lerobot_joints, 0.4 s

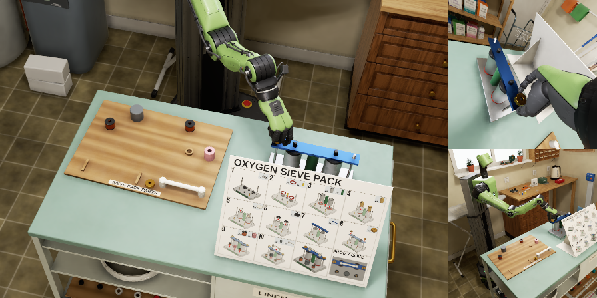R joints 52 -6 69 -85 -6, 712 -89 154, 0 0 -100, 99 16 0, 19, tips 8 24 125, 23 69 126, 7 45 70, -10 42 62. Torso joints 706. Base. Camera 1708 -687 1500, -58 25 -78, 35 94 4
{"j1.pos": 52.2, "j2.pos": -5.9, "j3.pos": 69.4, "j4.pos": -85.0, "j5.pos": -6.0, "grip.pos": 20, "thumb_x.pos": 8.1, "thumb_y.pos": 23.6, "thumb_z.pos": 124.9, "index_x.pos": 23.2, "index_y.pos": 69.5, "index_z.pos": 125.8, "middle_x.pos": 6.7, "middle_y.pos": 45.3, "middle_z.pos": 69.7, "ring_x.pos": -9.9, "ring_y.pos": 42.3, "ring_z.pos": 62.4, "t1.pos": 706.2, "forward.pos": 0.0, "left.pos": 0.0, "turn_left.pos": 0.0}

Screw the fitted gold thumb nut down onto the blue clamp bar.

{"j1.pos": 52.2, "j2.pos": -6.0, "j3.pos": 69.4, "j4.pos": -85.0, "j5.pos": -6.0, "grip.pos": 0, "thumb_x.pos": 6.1, "thumb_y.pos": 41.4, "thumb_z.pos": 123.1, "index_x.pos": 26.7, "index_y.pos": 52.1, "index_z.pos": 122.8, "middle_x.pos": 6.6, "middle_y.pos": 45.2, "middle_z.pos": 68.9, "ring_x.pos": -9.9, "ring_y.pos": 42.3, "ring_z.pos": 62.5, "t1.pos": 706.2, "forward.pos": 0.0, "left.pos": 0.0, "turn_left.pos": 0.0}
